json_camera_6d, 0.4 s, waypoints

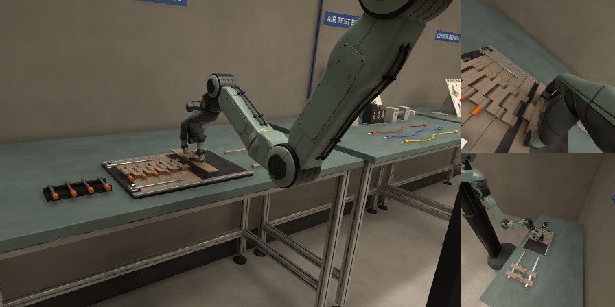R -126 -2 1153, -6 96 28, -58 -26 77, 55, tips 20 3 149, 19 100 150, 8 54 76, -14 51 67. Camera 403, 7 -95 -30
{"arm": {"position": [-0.126, -0.002, 1.153], "rotation": [-0.810, 0.120, -0.574, -0.583, -0.261, 0.769], "gripper": 0.055, "thumb": [0.020, 0.003, 0.149], "index": [0.019, 0.100, 0.150], "middle": [0.008, 0.054, 0.076], "ring": [-0.014, 0.051, 0.067]}}

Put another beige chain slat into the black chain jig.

{"arm": {"position": [-0.128, 0.007, 1.159], "rotation": [-0.810, 0.115, -0.575, -0.585, -0.242, 0.774], "gripper": 0.040, "thumb": [0.020, 0.022, 0.149], "index": [0.021, 0.080, 0.148], "middle": [0.008, 0.054, 0.076], "ring": [-0.014, 0.051, 0.067]}}
